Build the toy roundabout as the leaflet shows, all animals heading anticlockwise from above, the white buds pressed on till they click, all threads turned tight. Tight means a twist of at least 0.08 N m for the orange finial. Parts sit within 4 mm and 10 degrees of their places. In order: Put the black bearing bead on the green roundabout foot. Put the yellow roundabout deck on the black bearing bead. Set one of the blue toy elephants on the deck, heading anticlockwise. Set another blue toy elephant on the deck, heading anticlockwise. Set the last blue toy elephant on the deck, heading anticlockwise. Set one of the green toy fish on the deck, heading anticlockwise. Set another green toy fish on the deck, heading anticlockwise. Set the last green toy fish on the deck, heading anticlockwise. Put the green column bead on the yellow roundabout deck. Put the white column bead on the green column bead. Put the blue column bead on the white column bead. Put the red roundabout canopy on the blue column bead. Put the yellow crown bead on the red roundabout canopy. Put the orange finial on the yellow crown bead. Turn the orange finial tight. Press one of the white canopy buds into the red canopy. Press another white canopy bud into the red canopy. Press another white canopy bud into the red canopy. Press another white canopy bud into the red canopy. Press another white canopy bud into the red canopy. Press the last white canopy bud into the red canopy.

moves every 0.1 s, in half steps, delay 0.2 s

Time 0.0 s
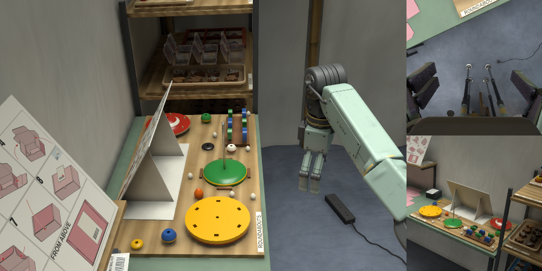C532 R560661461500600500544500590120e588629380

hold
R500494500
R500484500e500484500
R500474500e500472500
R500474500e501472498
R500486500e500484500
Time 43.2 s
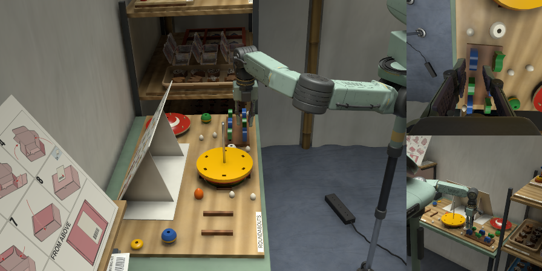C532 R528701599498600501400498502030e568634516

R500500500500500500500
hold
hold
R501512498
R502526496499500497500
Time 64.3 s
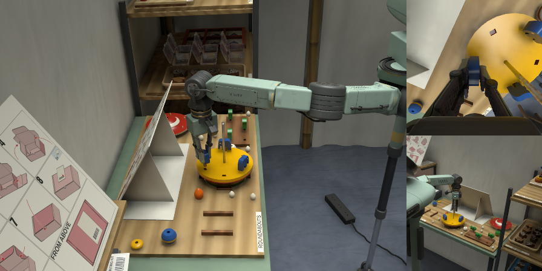C532 R491698543500600500589500545015e574635506

R502520501
R502516501
R501514498
R500514500
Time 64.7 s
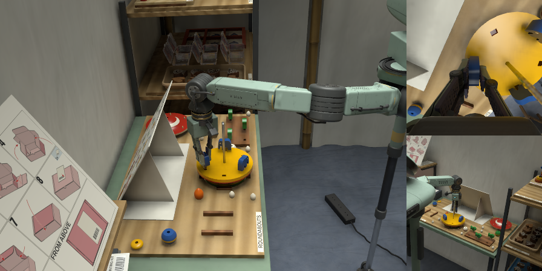C532 R492700543499600500590501544015e574636506

R500512500
R500508500
hold
hold
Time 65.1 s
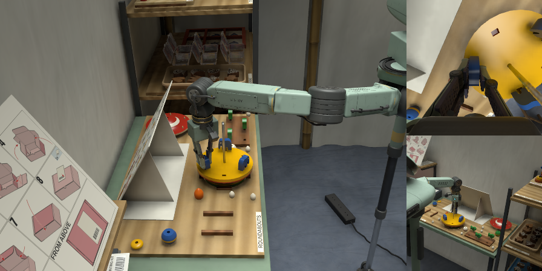C532 R492703543499600500590501544015e574637505

hold
hold
hold
hold
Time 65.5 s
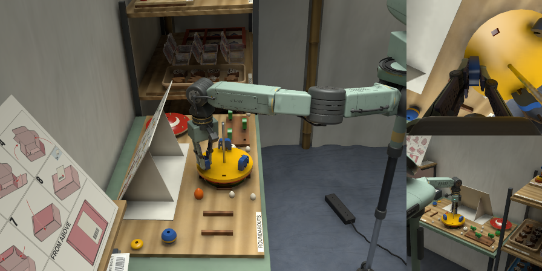C532 R492704543499600500590501544015e574637505

hold
hold
hold
hold
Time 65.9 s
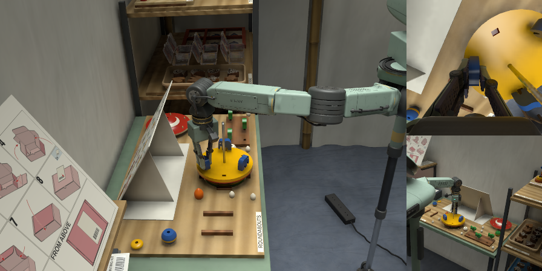C532 R492704543499600500590501544015e574637505

hold
hold
hold
hold
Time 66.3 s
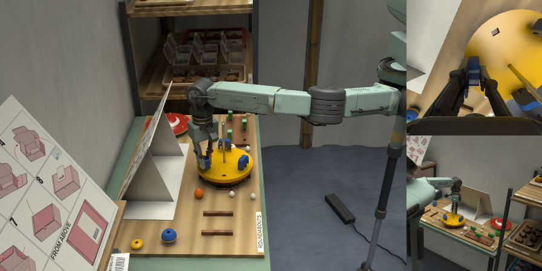C532 R492704543499600500590501544015e574637505

hold
R500500500500500500514
hold
hold
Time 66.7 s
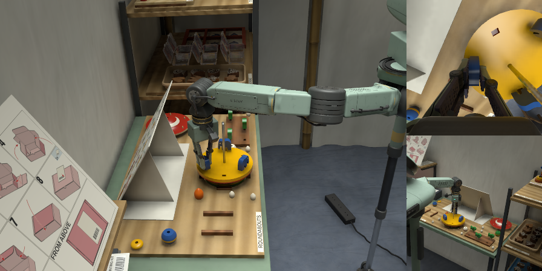C532 R492704543499600500590501544015e574637505

hold
hold
hold
R500492500
